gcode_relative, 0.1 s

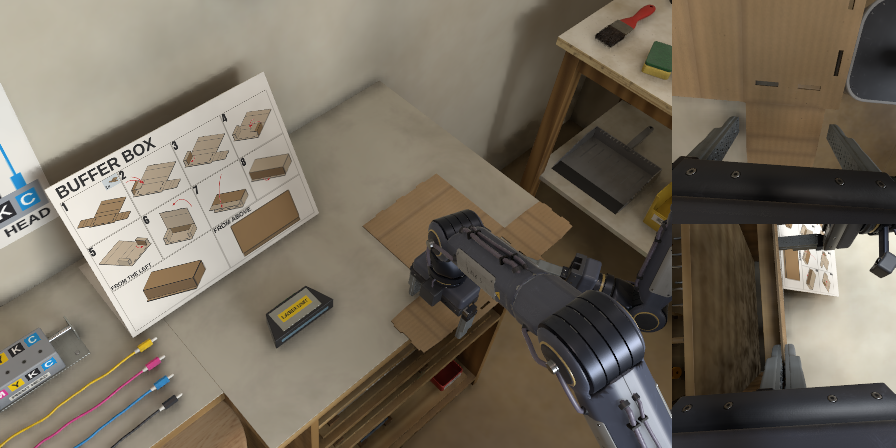R 518 -70 2, 91 42 0, -1 1 100, 3. L 557 133 13, 0 0 -100, -100 -1 0, 104. Base. Camera 212 695 1096, 45 -40 -80, -66 -75 2

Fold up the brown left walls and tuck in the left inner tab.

T1 G91 G1 X0.0 Y0.0 Z0.0 A0.0 B0.0 C0.0 S0.2
T2 G91 G1 X-2.4 Y0.8 Z8.0 A-0.3 B-2.4 C3.3 S103.6
